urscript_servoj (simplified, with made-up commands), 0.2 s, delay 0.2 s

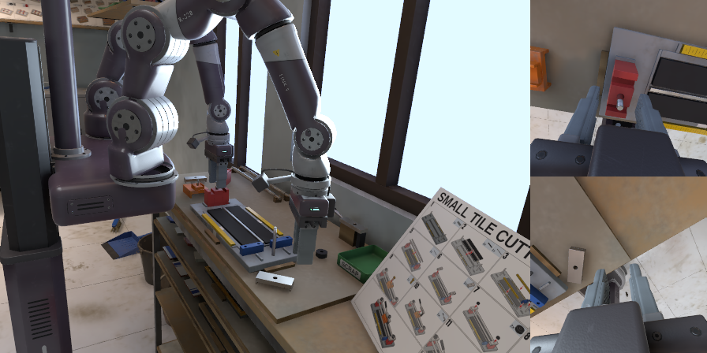R joints 46 11 37 104 0 28 -23, 291 -425 144, 0 0 -100, -39 -92 0, 28. L joints -15 20 28 117 -1 14 16, 350 110 105, 1 0 -100, 1 -100 0, 46. Torso joints 752. Base. Camera -117 -946 497, 49 82 -30, 86 -50 6
right: servoj([0.8005, 0.1953, 0.6407, 1.8190, 0.0078, 0.4876, -0.4036])
right: rq_move(180)
left: servoj([-0.2640, 0.3546, 0.4919, 2.0474, -0.0109, 0.2357, 0.2869])
left: rq_move(130)
set_torso([0.752])
set_base([0.000, 0.000, 0.0000])

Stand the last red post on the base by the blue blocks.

right: servoj([0.7996, 0.1958, 0.6405, 1.8184, 0.0073, 0.4877, -0.4022])
left: servoj([-0.0826, 0.3020, 0.4210, 2.0170, -0.0869, 0.3699, 0.3964])
set_base([0.000, 0.000, -0.0005])
